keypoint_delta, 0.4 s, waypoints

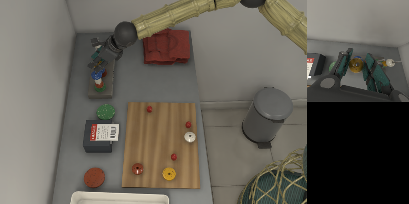R -240 992 842, -59 80 11, 19 0 98, 38. Base. Camera 1234, -1 84 55, 100 1 0

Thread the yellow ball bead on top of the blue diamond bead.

R478494519498499506497499495 B500500500
